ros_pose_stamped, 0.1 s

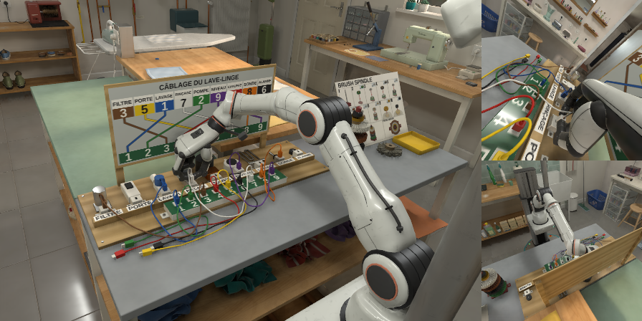R 743 137 44, 3 11 -99, 10 99 11, 0, tips 23 50 155, 27 77 157, 10 64 89, -14 60 79, -31 59 72. Base. Camera -167 578 727, 70 -50 -51, -55 -83 6
pose: {position: {x: 0.7426, y: 0.1369, z: 0.0445}, orientation: {x: 0.053, y: 0.997, z: 0.054, w: 0.014}}
gripper: {position: 0.0000}
thumb: {thumb_x: 0.0231, thumb_y: 0.0500, thumb_z: 0.1548}
index: {index_x: 0.0268, index_y: 0.0769, index_z: 0.1574}
middle: {middle_x: 0.0096, middle_y: 0.0643, middle_z: 0.0890}
ring: {ring_x: -0.0140, ring_y: 0.0600, ring_z: 0.0795}
little: {little_x: -0.0308, little_y: 0.0590, little_z: 0.0724}
base: {forward: 0.0000, left: 0.0000, turn_left: 0.000}

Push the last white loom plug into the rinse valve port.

pose: {position: {x: 0.7426, y: 0.1361, z: 0.0355}, orientation: {x: 0.047, y: 0.997, z: 0.054, w: 0.014}}
gripper: {position: 0.0004}
thumb: {thumb_x: 0.0283, thumb_y: 0.0754, thumb_z: 0.1414}
index: {index_x: 0.0312, index_y: 0.0524, index_z: 0.1410}
middle: {middle_x: 0.0096, middle_y: 0.0637, middle_z: 0.0893}
ring: {ring_x: -0.0144, ring_y: 0.0596, ring_z: 0.0798}
little: {little_x: -0.0300, little_y: 0.0587, little_z: 0.0730}
base: {forward: 0.0000, left: 0.0001, turn_left: 0.000}
